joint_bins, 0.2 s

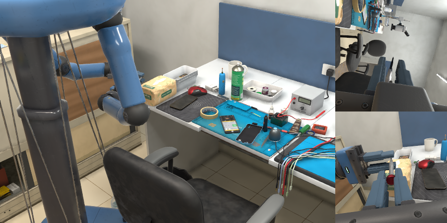R joints -42 -36 117 -94 -58 -80, 386 -193 938, 96 -27 -4, -27 -96 0, 16. L joints -25 33 40 91 -85 -17, 475 -216 935, -34 -94 -1, -1 0 100, 21. Torso joints 686. Base. Camera -1325 -737 1774, 85 19 -49, 19 -98 -4

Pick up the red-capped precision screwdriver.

128 128 128 128 128 128 1 128 128 128 128 128 128 94 128 128 128 128
